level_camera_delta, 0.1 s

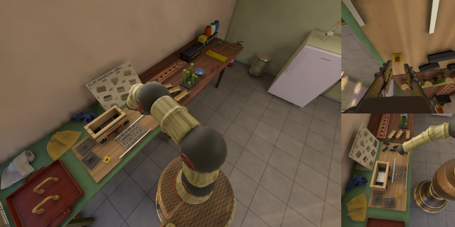R -107 867 621, 46 83 33, -60 0 80, 35. Base. Camera 939, 0 82 58, 100 0 0

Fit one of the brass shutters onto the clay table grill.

R508517504501500499500 B500500500
